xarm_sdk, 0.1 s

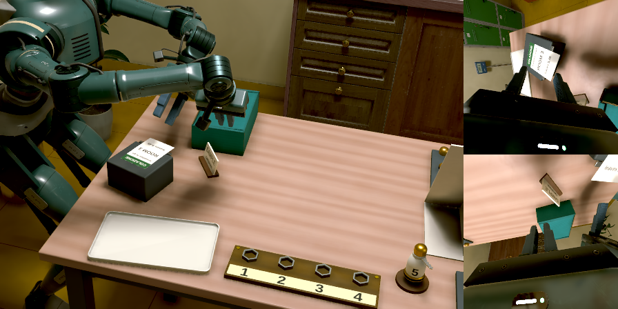R 562 -263 176, 3 53 -85, -100 5 0, 13. L 402 -228 144, -28 -65 -71, 27 65 -71, 54. Base. Camera 781 -1567 977, -13 82 -56, 98 18 4
right.set_servo_cartesian([561.6, -262.9, 175.7, 179.9, 31.8, -93.2])
right.set_gripper_position(98)
left.set_servo_cartesian([401.5, -228.3, 143.5, -134.8, -0.4, 157.0])
left.set_gripper_position(419)
base.move(0.0, 0.0, 0.0)

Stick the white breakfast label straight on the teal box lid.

left.set_servo_cartesian([401.6, -228.3, 142.5, -134.9, -0.4, 157.1])
base.move(0.0, 0.1, 0.0)
